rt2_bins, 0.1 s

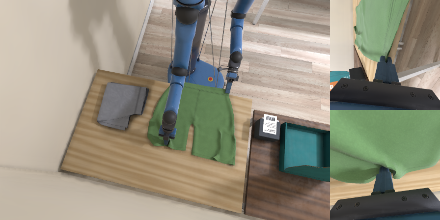R 470 -575 19, 31 -30 -90, 70 72 0, 0. L 390 -53 13, 62 -60 -50, -36 35 -86, 3. Base. Camera 679 -680 1280, -29 15 -94, 51 86 -2

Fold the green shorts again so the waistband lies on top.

0 130 130 128 128 128 128 255 128 128 128 128 128 128 247 128 128 128
